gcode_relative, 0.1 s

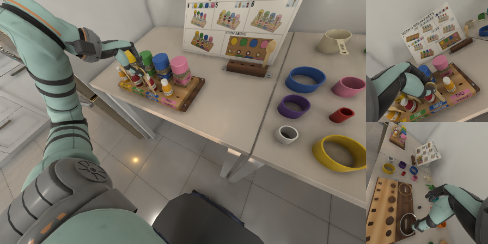R 505 -503 1091, 0 0 -100, 68 74 0, 64, tips 12 1 105, 18 78 105, 4 78 105. L 438 355 947, 11 -25 -96, -99 -14 -7, 1, tips 13 -30 105, 18 -43 106, 3 -46 106. Base. Head 33 40. Camera 251 46 1151, 35 42 -84, 51 -84 -20

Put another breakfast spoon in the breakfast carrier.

T1 G91 G1 X0.0 Y0.0 Z0.0 A0.0 B0.0 C0.0 S64.1
T2 G91 G1 X0.0 Y-0.2 Z-1.1 A0.2 B0.0 C0.2 S0.0
